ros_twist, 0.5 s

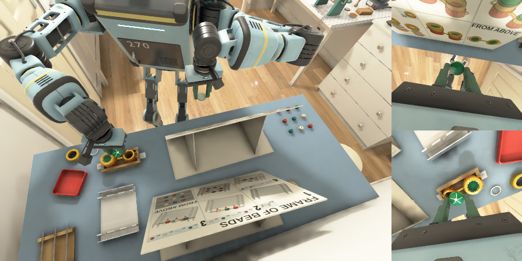R 564 -19 97, 1 1 -100, 15 -99 -1, 34. L 339 248 187, -1 0 -100, 35 -94 -1, 34. Base. Camera 778 266 691, -49 -3 -87, -13 99 4

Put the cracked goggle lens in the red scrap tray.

right_twist: {linear: {x: 0.130, y: -0.199, z: 0.003}, angular: {x: 0.00, y: 0.00, z: 0.00}}
right_gripper: {position: 0.032}
left_twist: {linear: {x: 0.000, y: 0.000, z: 0.000}, angular: {x: 0.00, y: 0.00, z: 0.00}}
left_gripper: {position: 0.032}
cmd_vel: {linear: {x: 0.000, y: 0.000}, angular: {z: 0.000}}
